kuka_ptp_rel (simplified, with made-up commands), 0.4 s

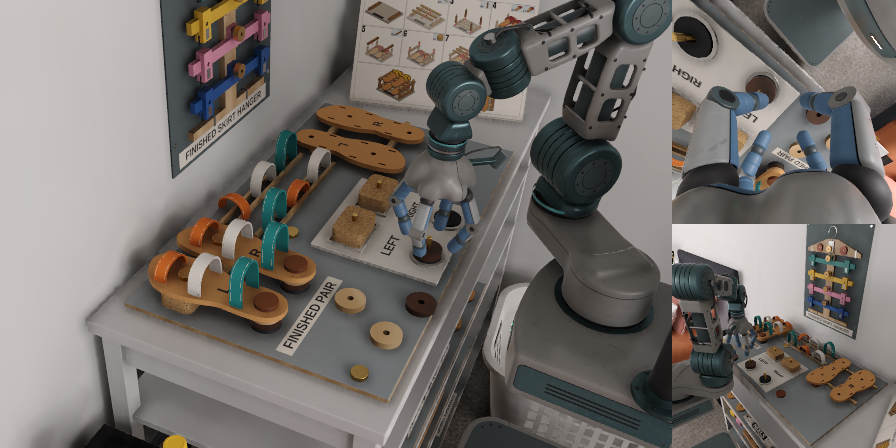R joints 45 -91 -13 134 1 59 -44, 346 54 100, 1 0 -100, 1 100 0, 62, tips 0 -41 158, 41 0 158, 0 40 157, -40 0 158. Torso joints 502. Base. Camera 36 1078 876, 34 -73 -59, -88 -47 6

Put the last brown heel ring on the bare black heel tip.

PTP_REL {A1 -8.36, A2 -4.21, A3 6.23, A4 0.44, A5 0.01, A6 -6.75, A7 21.12}
GRIP(61.8)
